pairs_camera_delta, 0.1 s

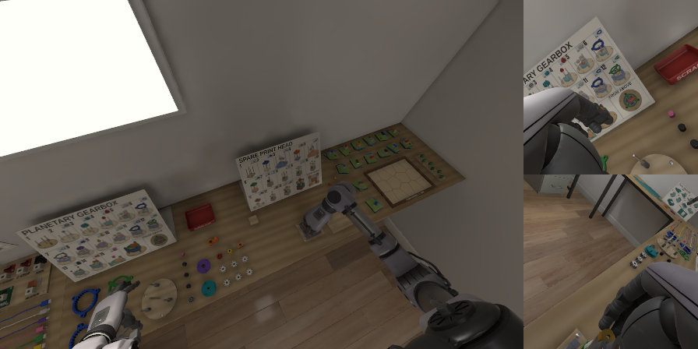R 222 233 804, 0 53 85, -78 53 -33, 11, tips 15 34 125, 22 60 125, 5 61 125, -11 40 66, -27 38 59. L -380 394 568, 0 53 85, 47 75 -47, 96, tips 15 12 123, 26 -105 124, 5 -106 125, -16 -106 122, -40 -102 103. Base. Head -28 58. Camera 910, 0 -53 -85

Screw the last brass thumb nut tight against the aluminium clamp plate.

R: position x=-1 y=+1 z=+0 rotation rx=+0.0 ry=+3.8 rz=+6.1 grip=-11 thumb thumb_x=+1 thumb_y=+9 thumb_z=-3 index index_x=-1 index_y=-7 index_z=-2 middle middle_x=+0 middle_y=-4 middle_z=-2 ring ring_x=+0 ring_y=+0 ring_z=-3 little little_x=+0 little_y=+0 little_z=-2 | L: position x=+0 y=+0 z=+0 | base forward=+0 left=+0 turn_left=+0.0
